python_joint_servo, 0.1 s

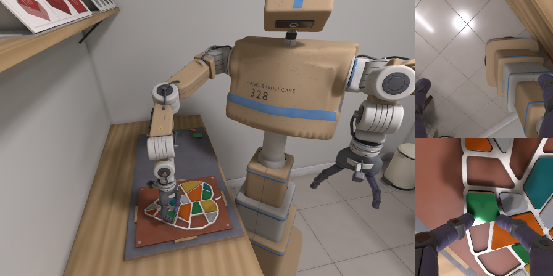R joints 77 16 -106 53 -67 0 -54, 463 -244 57, 0 -1 -100, -100 -5 0, 26, tips 0 -20 146, 0 23 147. L joints 119 40 -110 125 -76 17 -96, 324 262 284, 0 0 -100, 0 -100 0, 126, tips 0 75 146, 0 -74 147. Torso joints 624. Base. Camera 868 157 753, -72 -42 -55, -49 87 -3
right.servo_j([1.338, 0.282, -1.842, 0.933, -1.166, 0.005, -0.936])
right.gripper.move(0.026)
right.move_thumb(0.000, -0.020, 0.146)
right.move_index(0.000, 0.023, 0.147)
left.servo_j([2.078, 0.693, -1.924, 2.185, -1.332, 0.298, -1.681])
left.gripper.move(0.126)
left.move_thumb(0.000, 0.075, 0.146)
left.move_index(0.000, -0.074, 0.147)
torso.move(0.624)
base.move(0.000, 0.000, 0.000)

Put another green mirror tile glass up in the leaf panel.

right.servo_j([1.336, 0.283, -1.844, 0.928, -1.163, 0.006, -0.941])
right.gripper.move(0.011)
right.move_thumb(0.000, -0.008, 0.141)
right.move_index(0.000, 0.005, 0.140)
